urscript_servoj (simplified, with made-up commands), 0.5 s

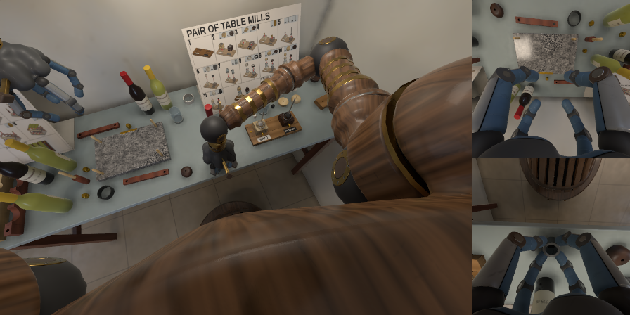R joints 34 75 -117 136 60 -83 59, 373 -50 889, 0 0 -100, 68 74 0, 31, tips 0 -25 179, 26 0 179, 0 25 179, -25 0 179. L joints 66 94 -80 114 97 -97 5, 603 352 1188, 1 -1 -100, -72 70 -1, 76, tips 0 48 179, 48 0 179, 0 -48 179, -48 0 179. Torso joints 401. Base. Camera 91 -18 1621, 36 -13 -92, -34 -94 0
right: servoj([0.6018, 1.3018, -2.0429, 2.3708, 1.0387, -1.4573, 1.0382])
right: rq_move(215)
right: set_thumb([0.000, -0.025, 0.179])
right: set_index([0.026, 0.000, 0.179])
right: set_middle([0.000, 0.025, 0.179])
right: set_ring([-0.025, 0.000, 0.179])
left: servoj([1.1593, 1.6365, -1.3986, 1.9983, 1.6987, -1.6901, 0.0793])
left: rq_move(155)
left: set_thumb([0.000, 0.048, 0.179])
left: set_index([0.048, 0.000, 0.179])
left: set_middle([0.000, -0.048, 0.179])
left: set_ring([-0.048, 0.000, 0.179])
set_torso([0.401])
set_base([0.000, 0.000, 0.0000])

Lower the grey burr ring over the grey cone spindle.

right: servoj([0.7336, 1.4322, -1.9045, 2.4649, 1.2257, -1.4708, 0.9367])
right: rq_move(234)
right: set_thumb([0.000, -0.014, 0.174])
right: set_index([0.009, 0.000, 0.170])
right: set_middle([0.000, 0.009, 0.171])
right: set_ring([-0.010, 0.000, 0.171])
left: servoj([1.1590, 1.6376, -1.3973, 1.9989, 1.7000, -1.6908, 0.0804])
left: set_index([0.048, 0.000, 0.178])
set_base([0.000, 0.000, 0.0002])
